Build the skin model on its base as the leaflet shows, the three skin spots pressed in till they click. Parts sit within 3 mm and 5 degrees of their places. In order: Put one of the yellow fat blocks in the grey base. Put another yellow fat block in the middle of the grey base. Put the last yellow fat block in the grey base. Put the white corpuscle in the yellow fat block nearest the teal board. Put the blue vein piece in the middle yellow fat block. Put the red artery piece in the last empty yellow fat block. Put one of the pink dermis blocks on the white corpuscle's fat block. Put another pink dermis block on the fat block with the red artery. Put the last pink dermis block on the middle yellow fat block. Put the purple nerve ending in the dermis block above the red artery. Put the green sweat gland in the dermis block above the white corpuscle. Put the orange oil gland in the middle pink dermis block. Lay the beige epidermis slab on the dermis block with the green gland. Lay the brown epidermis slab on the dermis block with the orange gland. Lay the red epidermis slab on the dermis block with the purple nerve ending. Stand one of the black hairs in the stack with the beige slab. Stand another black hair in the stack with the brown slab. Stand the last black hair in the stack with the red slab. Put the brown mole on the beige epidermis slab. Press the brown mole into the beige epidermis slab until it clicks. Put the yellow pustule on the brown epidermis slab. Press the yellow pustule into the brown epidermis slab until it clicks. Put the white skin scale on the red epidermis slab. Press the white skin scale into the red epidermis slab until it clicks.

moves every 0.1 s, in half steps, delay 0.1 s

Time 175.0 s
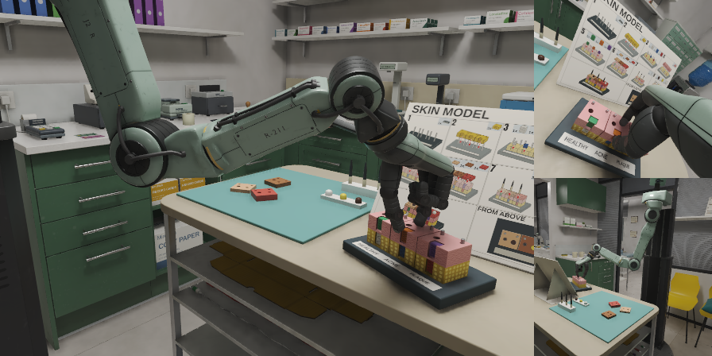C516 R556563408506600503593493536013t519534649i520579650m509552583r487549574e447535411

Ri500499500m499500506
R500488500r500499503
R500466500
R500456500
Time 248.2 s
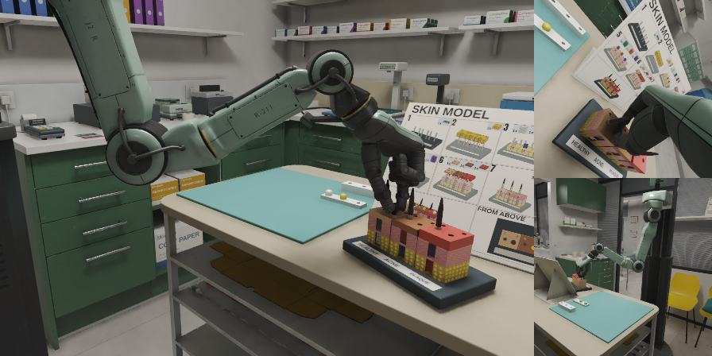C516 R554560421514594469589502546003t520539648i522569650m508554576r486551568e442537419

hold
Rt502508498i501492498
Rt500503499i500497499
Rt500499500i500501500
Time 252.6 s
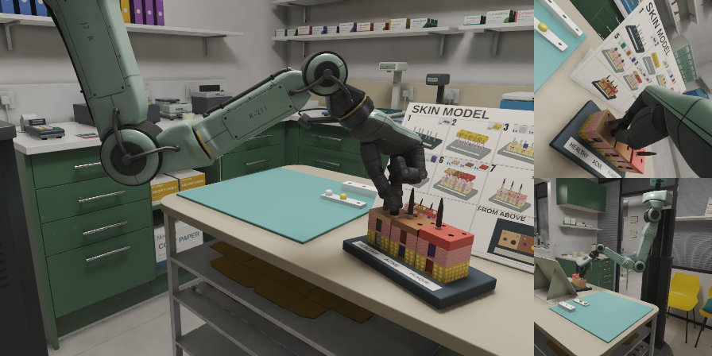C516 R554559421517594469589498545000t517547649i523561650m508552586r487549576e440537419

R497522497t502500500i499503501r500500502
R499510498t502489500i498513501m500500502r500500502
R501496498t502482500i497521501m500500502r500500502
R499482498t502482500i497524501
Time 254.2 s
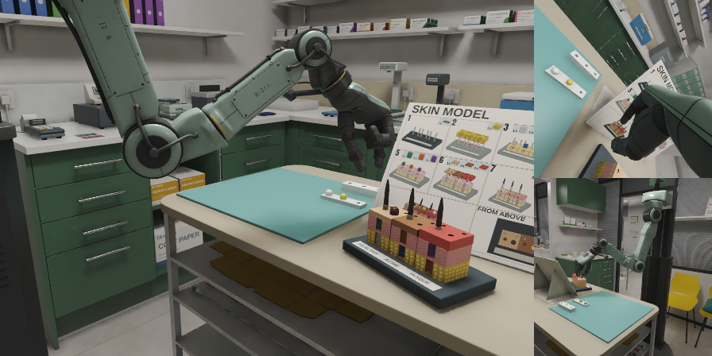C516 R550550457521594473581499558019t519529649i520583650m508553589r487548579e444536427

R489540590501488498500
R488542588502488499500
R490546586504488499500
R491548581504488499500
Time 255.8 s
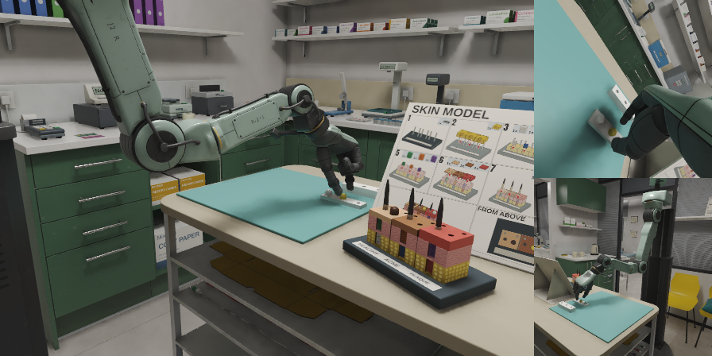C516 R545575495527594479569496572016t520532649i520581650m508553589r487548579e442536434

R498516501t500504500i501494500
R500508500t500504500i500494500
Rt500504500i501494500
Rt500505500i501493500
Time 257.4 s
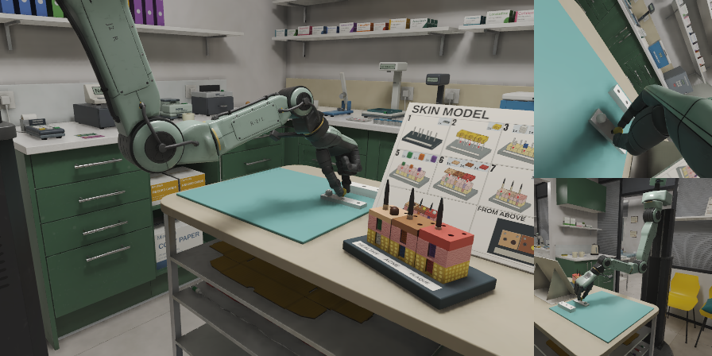C516 R545575495527594479569496572004t520539649i522570650m508553579r487549571e442536434

Rt500505499
R502496499
R502482493499502502500
R504466484
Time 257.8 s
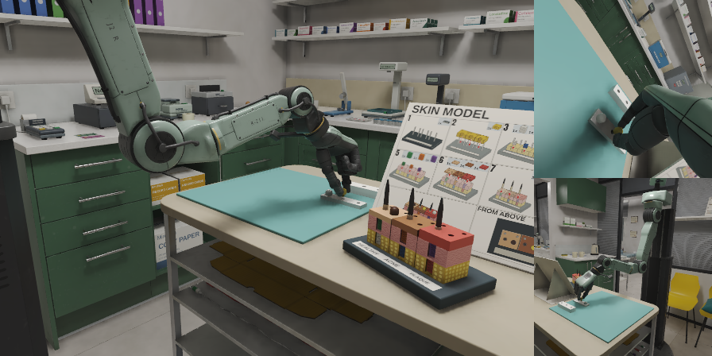C516 R545575495527594479569496572004t520539649i521571651m508553580r487550571e442536434

R510452460500504500500
R514444434500508500500
R514442420500510500500t501506499i501494498
R515446415500510500500i501493498
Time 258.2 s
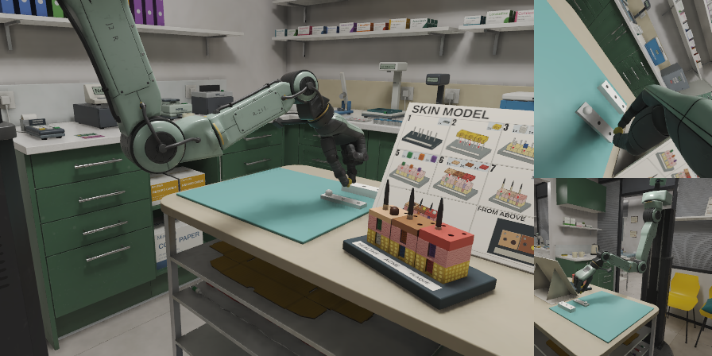C516 R547564484526594478572497569004t520539649i521571651m508553580r487550571e443536431

R516452413498510501500t501508498i501492497m500500498r500500499
R516454411498510501500t501509497m500501497r500501498
R517456409500510500500t501510497i502491497r500501497
R517458407500510500500t501510497i502489497m500501498
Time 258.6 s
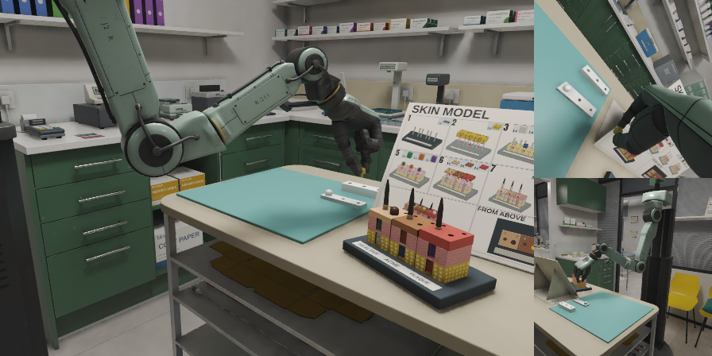C516 R550554467525594476576496564004t520539649i521570650m508553579r487550570e444536428

R517458407498510501500m500500498
R517460407498512501500r499500499
R519464406498512501500
R519466406498510501500
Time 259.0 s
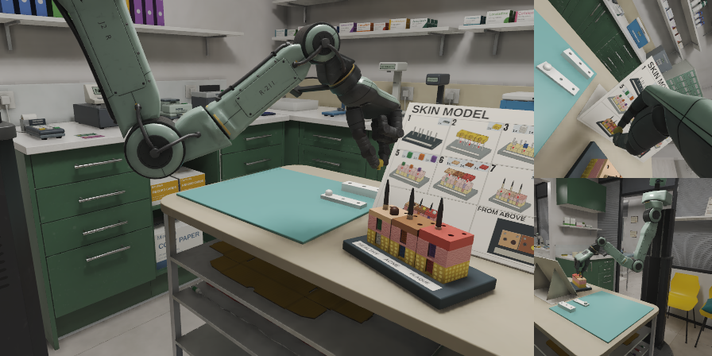C516 R554544444523594475582496557004t520539648i522570651m508554576r486551568e448535423

R518470404500510500500
R517474402500512500500
R517482402498512501500
R517494407498512499500
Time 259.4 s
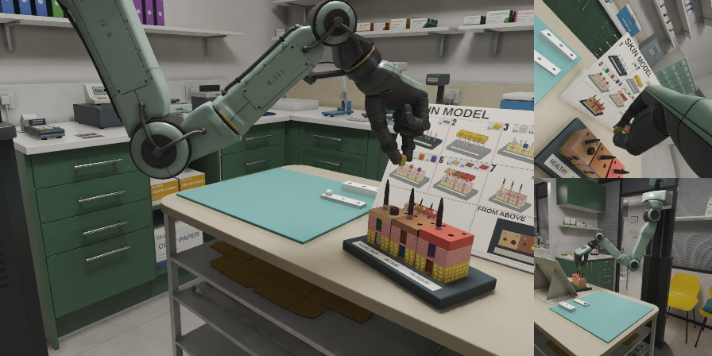C516 R558538422520594474586496551003t520539648i522570651m508554576r486551568e454534418

R515526424499510498500
R508558446500506500500
R504574474
R500574494
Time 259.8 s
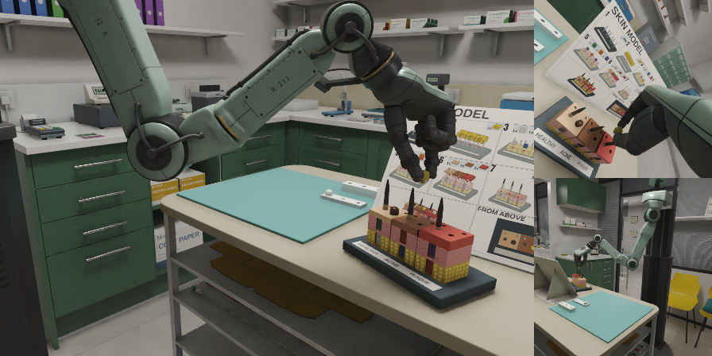C516 R561545407519594473589495546003t520539648i522570651m508554576r486551568e451535414

R499562502
R499542502
R499522502t501508498i501491497
Rt500505499i500494498
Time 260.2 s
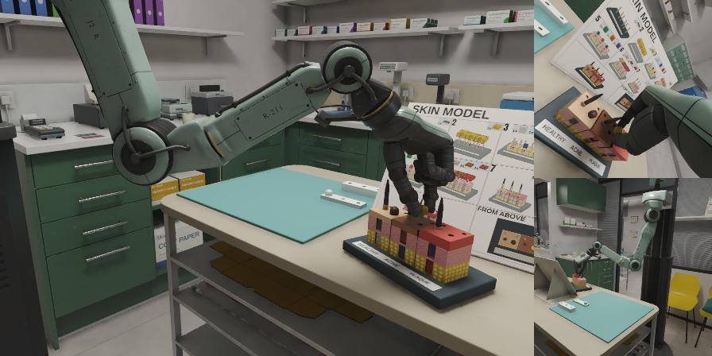C516 R561557407519594472589496546003t520539648i522570651m508554576r486551568e446536415

Rt500504499i500495498m500500502r501500502
Rm500499503r501499503
Rm500499504
R498504501498500501500r500499502
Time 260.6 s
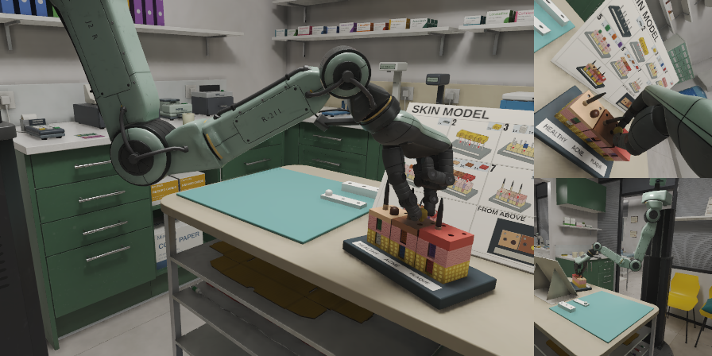C516 R561557407519594472589495546004t520539649i521570650m508554578r487551569e446536415

R498508501
R500508500
R500508500
R500508500
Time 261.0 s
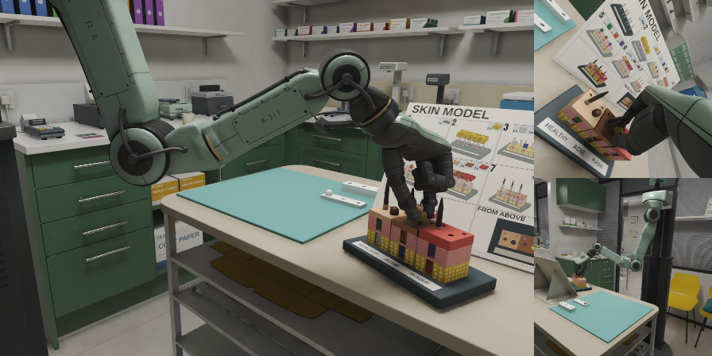C516 R561559407519594471589496546004t520539649i521571650m508553580r487550571e445536415

R498506501
R498504501
hold
hold
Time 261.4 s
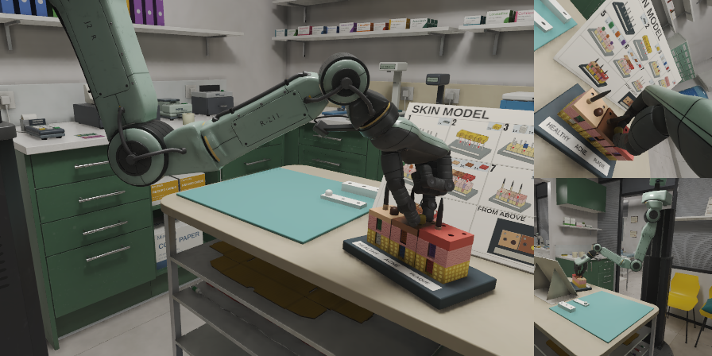C516 R560560407519594471589496546004t520539649i521571650m508553580r487550571e445536415

Rt500503499i500497499
Rt501500500i500499500
Rt500499500i500501500
Rt500499500
Rt500498500i500501500
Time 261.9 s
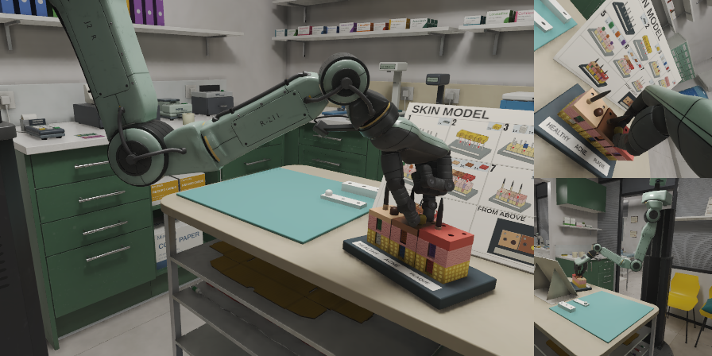C516 R560560407519594471589496546006t520538649i521572650m508553580r487550571e445536415

Ri500501500
Rt500495500i499504500
Rt500496500m500500501r500500501
Rt500499500i499504500m500500503r500499504
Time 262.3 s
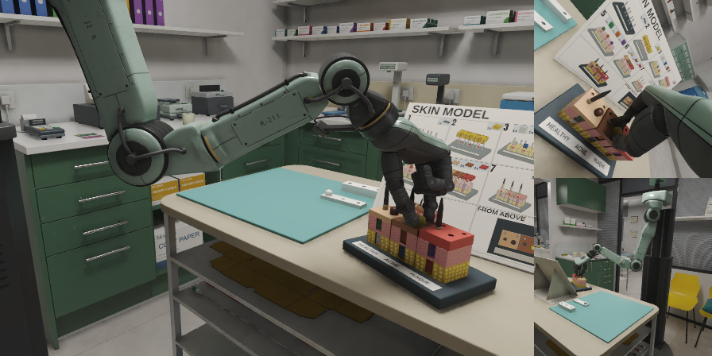C516 R560560407519594471589496546010t520535649i521574650m508553580r487550571e445536415

Rm500501504r500499506
R500496500m500501504r500499506
R500488500m500501504r500499504
R501484502499502502500r500500503
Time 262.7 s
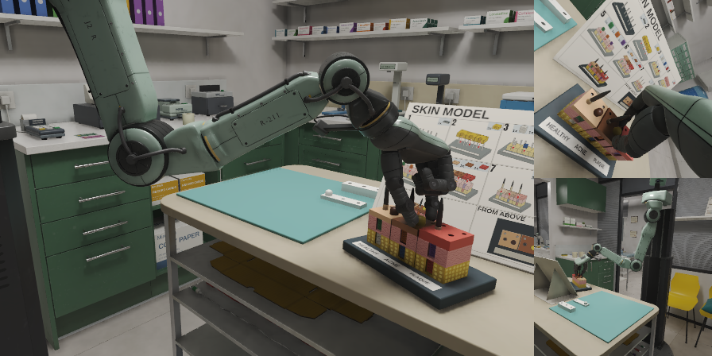C516 R560559407519594471589496546012t520535649i520577650m508554585r487549578e445536415

R501484502498504507500m499500502
R501486502496502507500m499500502r500500501
hold
Rm500499502
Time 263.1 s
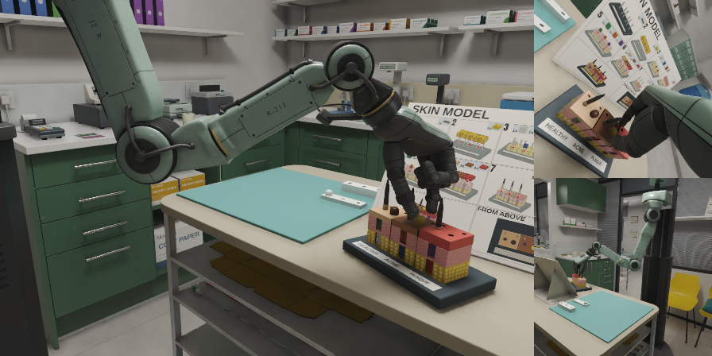C516 R560556407515594469590500544012t520535649i520577650m508554587r487549580e448535415

R500500500
hold
Rt500503500i501495500m500500501
Rt500505500i501494500m500500501
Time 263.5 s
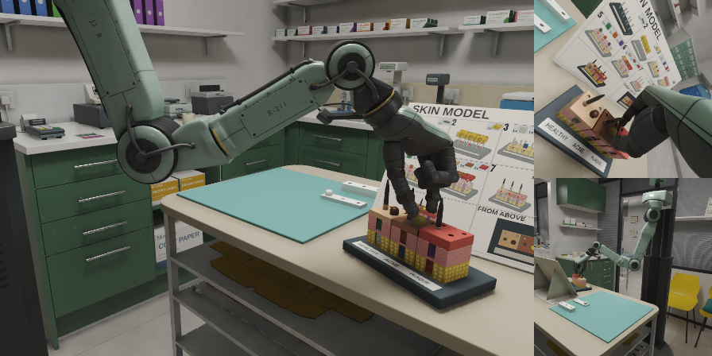C516 R560556407515594469590501544010t520535649i521576651m508553589r487548580e449535416

Ri501494500
Rt500504500i501494500
Rt500504500i501494500
Rt499504500i500494500
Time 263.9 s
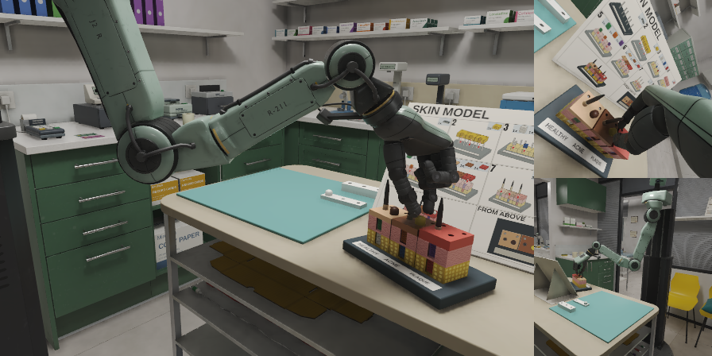C516 R560556407515594469590501544001t520541649i522569651m508553590r487548580e449535416

Rt499504500i500494500
Rt499504500
Rt500505500
Rt500505500i500498500
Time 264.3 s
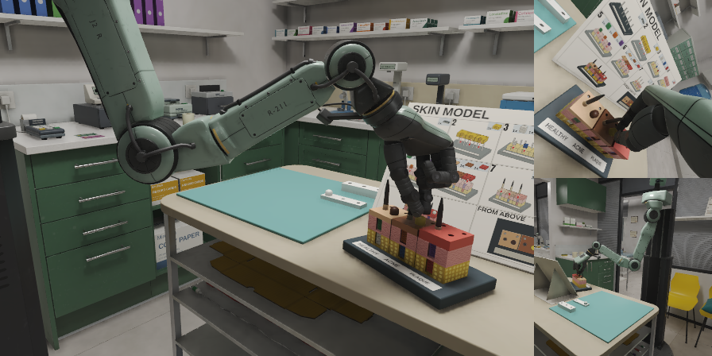C516 R560556407515594469590501544000t519545649i522563651m508553590r487548580e449535416

R500504500t500505500
R500510500t501505498i501494498m500500499
R500516500502500499500t501507498i501493498m500499496r500500496
R500522500t500503499i500498500r500500497
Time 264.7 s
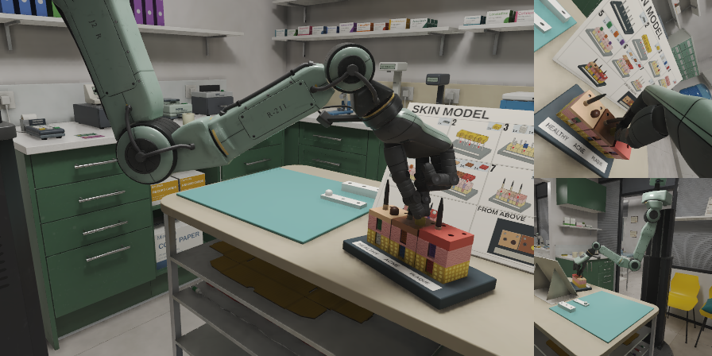C516 R560557407515594469590500544000t519547649i523561650m508553589r487548580e448535416

R498528499t501510497i501494498
R498534499t503525490i504476489m500500498r500501498
R498538499t502516495i502487495m500501497r500501497
Rt502513496i501491497
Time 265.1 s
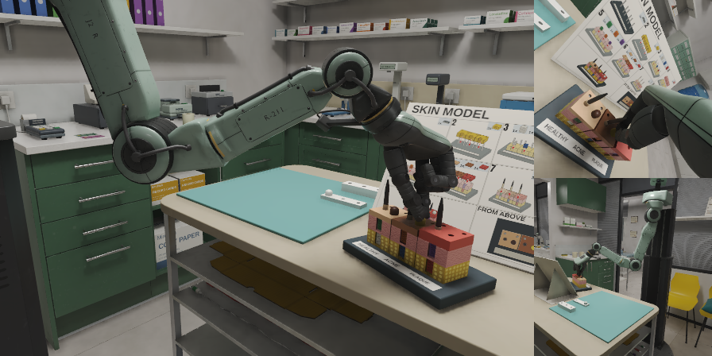C516 R561558407517594470590498544000t518547649i523560650m508552585r487549575e447536416

Rt504523491i504478490
Rt504518494i503483493m500500498r500500499
Rt503513496i502488495m500500499
Rt503508498i501493498
Rm500500502r500500501
R498530499t503506498i501495498r500500502
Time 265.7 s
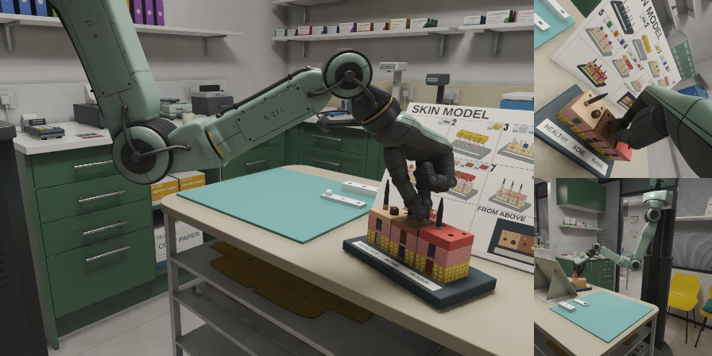C516 R561558407517594470590498544000t517547649i523561650m508553582r487549573e447536416

R498518499t502496500i499506501m500500504r500499504
R498504499t502485500i498518501m500500505r500499505
R498490499t502482500i497521500m500500505
R500472500t501483500i497522499r500500503
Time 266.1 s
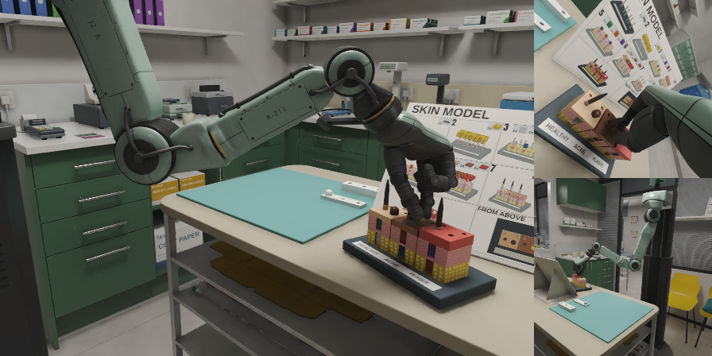C516 R560558407515594470590500544009t519536649i521574651m508553588r487548579e448536415

R499456504t501492500i499511499
R492450525500498500500t500498500i499503500
R486448557500494500500i500499500
R481456584500492500500
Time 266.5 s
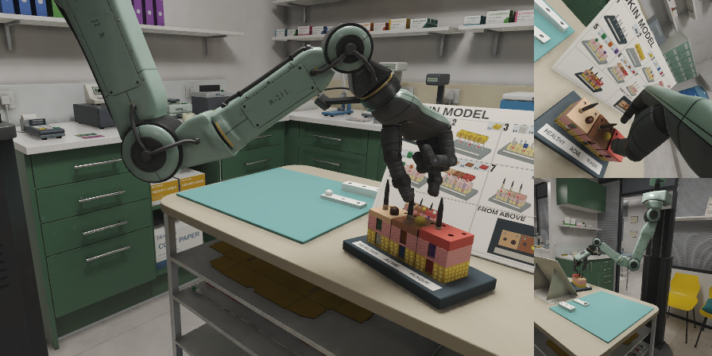C516 R559547413516594470589499546021t519528649i520585650m508553589r487548580e451535417

R478470597500490500500i500499500
R475480602500490500500
R473488602500490500500
R474494604502488499500
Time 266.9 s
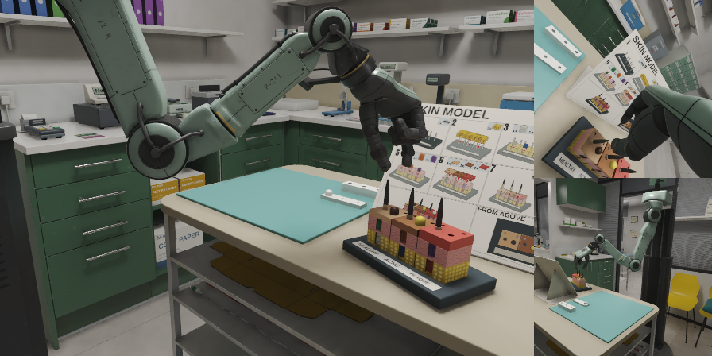C516 R554542436519594471585499553021t519529649i520584650m508553589r487548580e449535423

R474498604502488499500
R474502604502488499500
R474506604502488499500
R475510602502490499500
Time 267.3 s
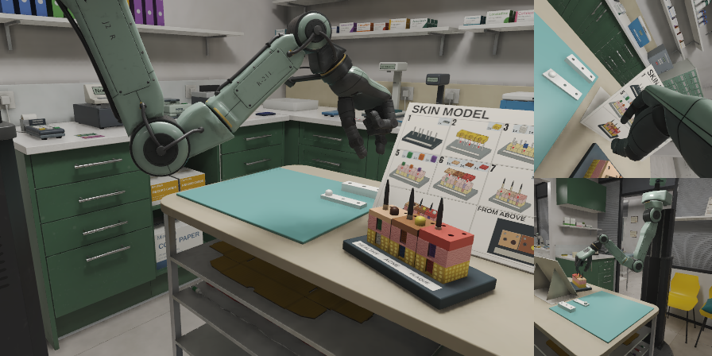C516 R548542459522594473580498560021t519529649i520584650m508553589r487548580e447535428

R475512602502490499500
R475514602502488499500
R475520602502488499500
R475526600502488499500
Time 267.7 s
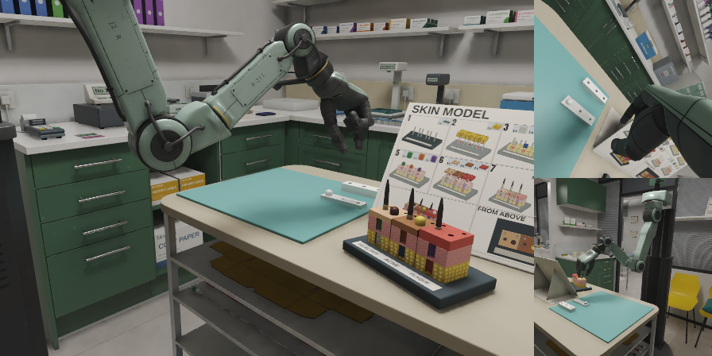C516 R543545479524594475576498565021t519529649i520584650m508553589r487548580e446535433

R474532598504490499500
R479548584504490499500
R484570564502492499500
R489584538
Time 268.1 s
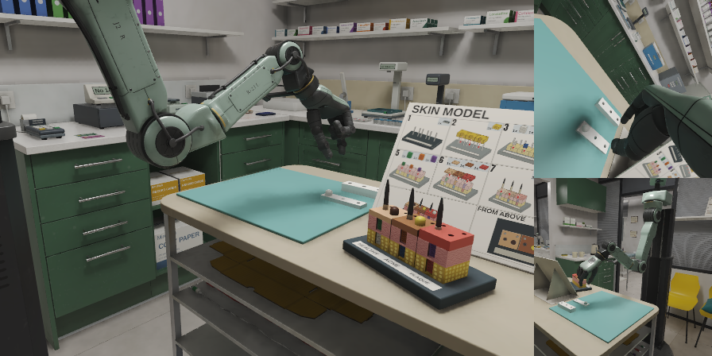C516 R538556501526594477570497571021t519529649i520584650m508553589r487548580e444535438

R495588514502498499500
R500576500
R501556496
R499534498
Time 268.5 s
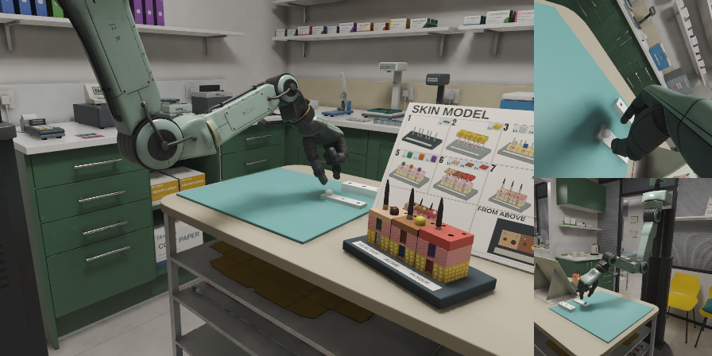C516 R537573503526594478570497572021t519529649i520584650m508553589r487548580e440536436

hold
hold
R501500498
hold
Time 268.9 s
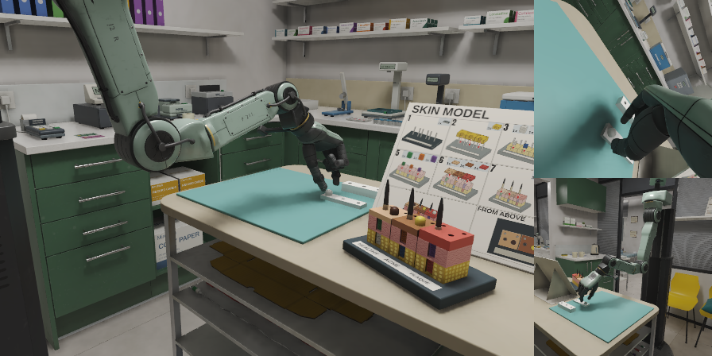C516 R537574503527594478569497572021t519529649i520584650m508553589r487548580e440536436

hold
R498512501t500501500i500499500
R498524501t500505500i500495500
R498524501
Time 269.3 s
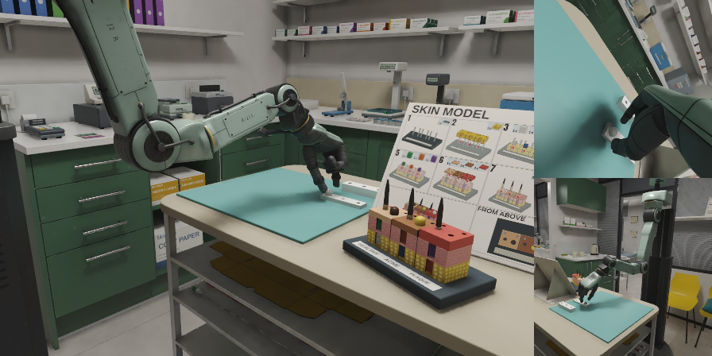C516 R537577503527594478570497572019t520530649i520583650m508553589r487548580e439536435

R500518500500498500500t500504500i501495500
Rt500504500i501495500
Rt500504500i501495500
Ri500495500
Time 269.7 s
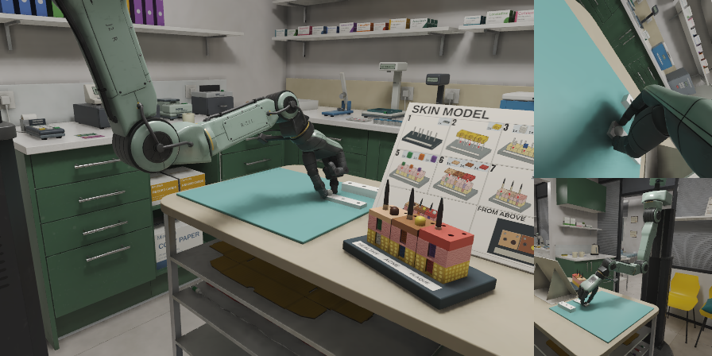C516 R537579503527594478569497572010t520535649i521577650m508553589r487548580e439536435

Rt500504500i500495500
Rt500504500i500495500
Rt500504500i501495500
Rt500502499i500497499
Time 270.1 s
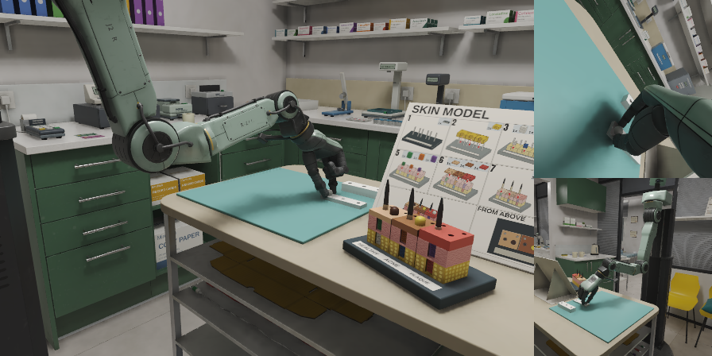C516 R537579503527594479569497572006t519538649i521573651m508553589r487548580e439536435

Rt501506498i501494498m500500498r500500498
R500498500t501510497i502491497m500500496r500500496
R500492500i502491497
R500484500t501510497i502490497m500500496r500500496
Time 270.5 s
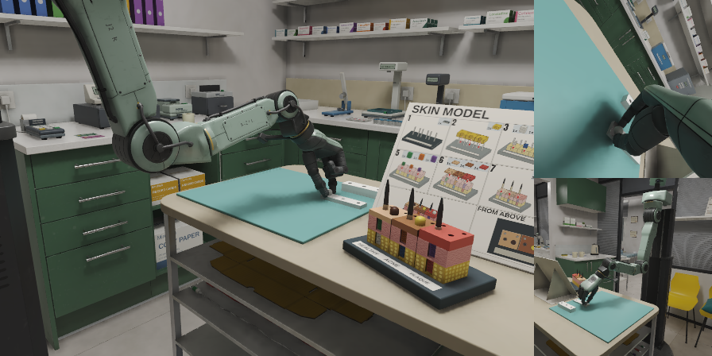C516 R537578503527594479569497572005t520539648i522572650m508553586r487549577e439536435

R500480500i501490497m500500496r500500497
R500486500m500500496r500500497
Rm500500496r500500497
hold
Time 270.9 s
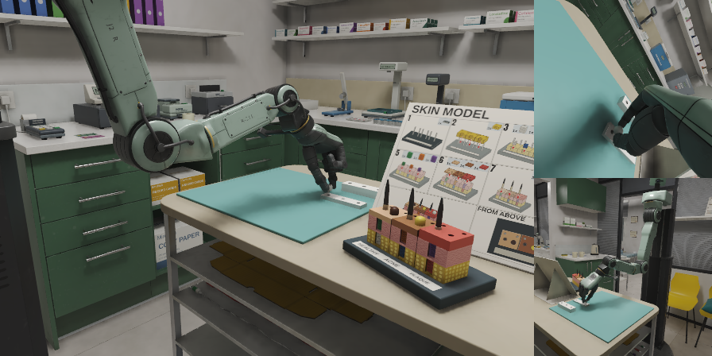C516 R537575503527594479569497572004t520539648i522572650m508553582r487549573e440536435

Rm500500496r500501497
R500498500
R502484493501502502500m500500497r500501497
R506468482m500501497
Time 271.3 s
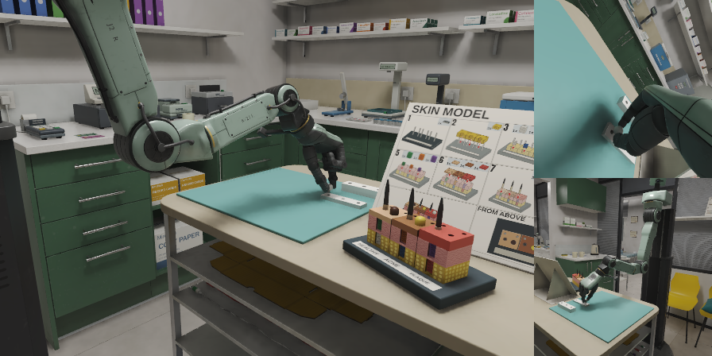C516 R537574502526594479569497572004t520539648i521572650m508553578r487550570e440536435

R512456458500504500500m500501498r500501498
R519450433500506500500
R524450417500506500500
R524454413498506501500r500501499
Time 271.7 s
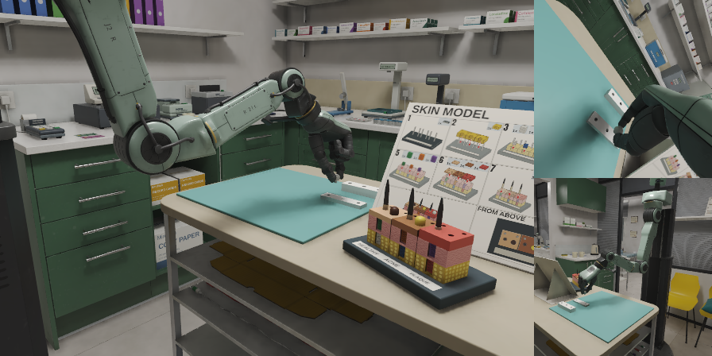C516 R541564489526594478572496570005t520539648i521572650m508554576r487551568e440537432

R524456413498508501500
R526458410498508501500
R526462410500508500500
R526462410500508500500
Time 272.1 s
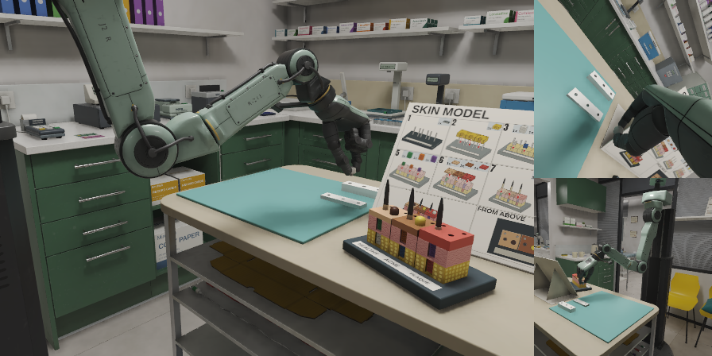C516 R546554469524594477575496566005t520539648i521572650m508554576r487551567e441537428

R527464408498508501500
R527464408498508499500
R525466408498508499500
R525468408500508500500
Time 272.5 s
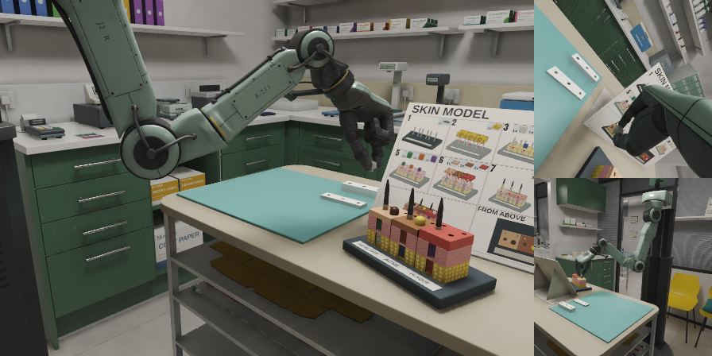C516 R552546449524594476579496561005t520539648i521572650m508554576r487551567e445536424

R527470406500508500500
R529472405498508501500
R527474406498508501500
R527476406500508500500
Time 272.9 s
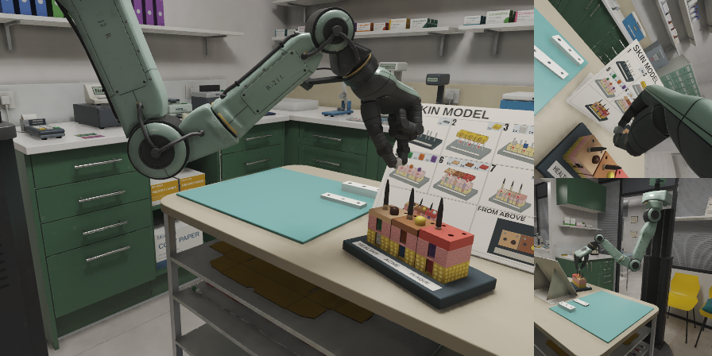C516 R558540427522594475582496557005t520539648i521572650m508554576r487551567e452534419

R525480406500510500500
R526480404498510499500
R526488404498508499500
R527500406500508500500
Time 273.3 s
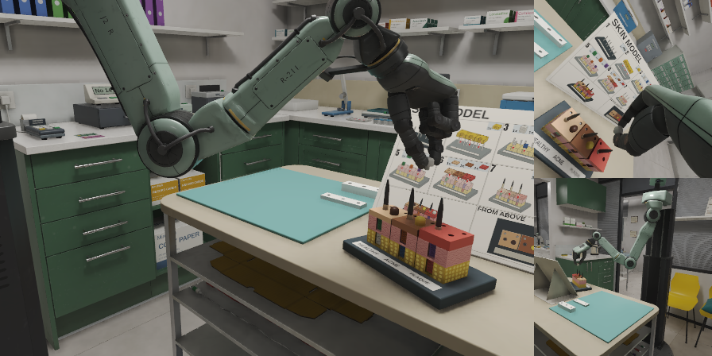C516 R564536406521594473586496551005t520539648i521572650m508554576r487551567e459532412

R521530424500506500500
R513558447498504499500
R505572474
R501574496
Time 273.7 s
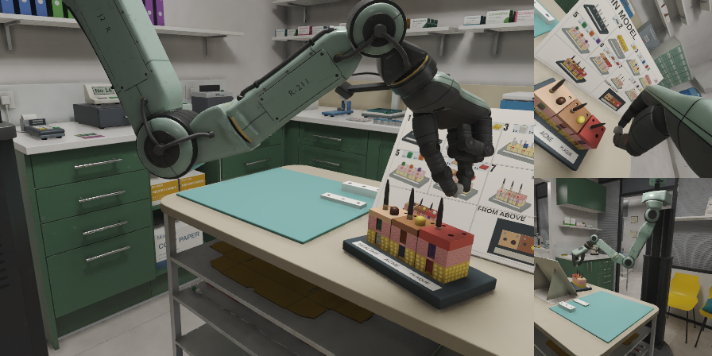C516 R567547393520594472587496548005t520539648i521572650m508554576r487551567e458532409

R499560504
R499542504500500500500
R499520502
R498506501
